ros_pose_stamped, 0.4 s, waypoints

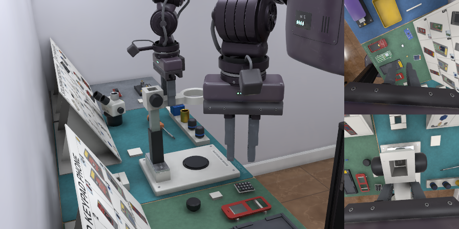R 437 -185 240, -1 0 -100, -1 -100 0, 36. L 465 267 311, -1 0 -100, 88 -47 0, 20. Base. Camera 719 718 595, -28 -88 -39, -95 32 -4
right_pose: {position: {x: 0.4369, y: -0.1846, z: 0.2403}, orientation: {x: 1.000, y: -0.003, z: -0.003, w: 0.002}}
right_gripper: {position: 0.0357}
left_pose: {position: {x: 0.4654, y: 0.2674, z: 0.3108}, orientation: {x: -0.859, y: -0.513, z: 0.003, w: 0.000}}
left_gripper: {position: 0.0202}
base: {forward: 0.0000, left: 0.0000, turn_left: 0.000}

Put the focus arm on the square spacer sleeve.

right_pose: {position: {x: 0.4371, y: -0.1845, z: 0.2284}, orientation: {x: 1.000, y: -0.003, z: -0.002, w: 0.002}}
right_gripper: {position: 0.0003}
left_pose: {position: {x: 0.4655, y: 0.2673, z: 0.3108}, orientation: {x: -0.859, y: -0.513, z: 0.004, w: 0.000}}
